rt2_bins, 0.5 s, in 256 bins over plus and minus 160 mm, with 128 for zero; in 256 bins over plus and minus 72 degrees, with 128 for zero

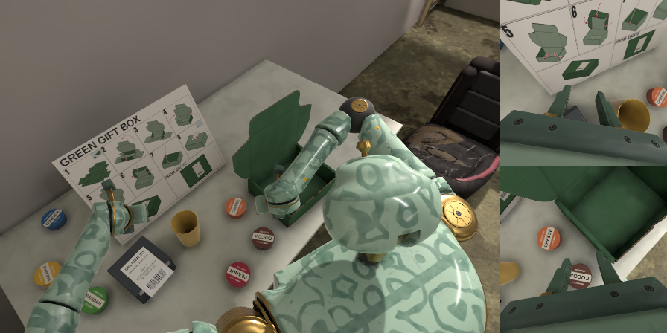R 369 -10 1034, 40 -13 -91, -31 -95 0, 45. L 521 359 1066, 51 -17 -84, -33 -95 -1, 45. Base. Camera -21 263 1835, 55 -29 -79, -48 -88 -1

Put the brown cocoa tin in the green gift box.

0 98 160 91 131 136 132 47 133 187 113 126 135 153 150 128 128 128
